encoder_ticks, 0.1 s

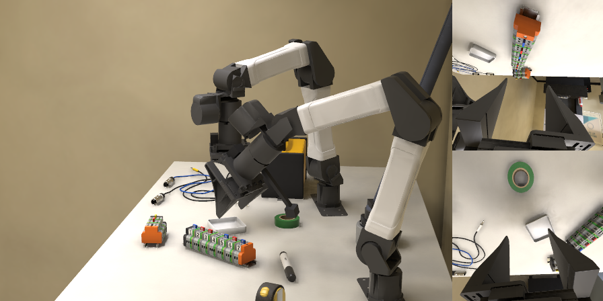R joints 27 8 96 76 89 28, 291 -153 123, 0 2 -100, 1 100 2, 75. L joints 32 -15 125 24 84 -7, 346 108 128, 54 -46 -70, 65 76 0, 75. Camera 434 1642 630, -5 -97 -24, -100 5 -1
2361,2137,3137,2910,3059,2366,75,2408,1877,3476,2325,3001,1973,75

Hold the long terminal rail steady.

2361,2137,3137,2910,3059,2366,75,2437,1913,3488,2299,2997,1984,75
